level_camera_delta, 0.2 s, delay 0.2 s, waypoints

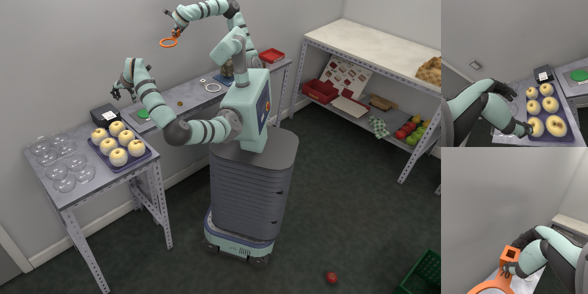R -213 672 1602, -51 81 30, 48 -2 88, 23, tips 9 20 104, 17 55 105, 2 56 105. L -373 746 1113, 5 99 16, 95 0 -32, 58, tips 12 -4 104, 18 -75 105, 3 -75 106. Base. Camera 1947, 1 67 74, 100 -1 0

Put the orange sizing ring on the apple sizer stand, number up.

R441538465501532501486t508543477i500472485m502484494 L501500500t500500500i500500500m500501500 B500501501
